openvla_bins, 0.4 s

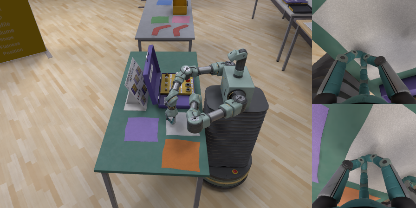R 123 141 1869, 4 75 66, 100 2 -8, 0, tips 0 0 146, 8 6 147, -9 5 147. L 290 145 1856, 4 76 65, -100 -2 8, 0, tips 0 -2 145, 8 -6 146, -9 -6 145. Base. Camera 1354, -4 -75 -66

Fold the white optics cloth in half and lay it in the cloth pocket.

128 126 126 128 128 128 78 128 138 118 116 122 114 139 121 114 128 126 127 128 128 128 69 128 129 129 128 128 129 128 128 128 128 128 128
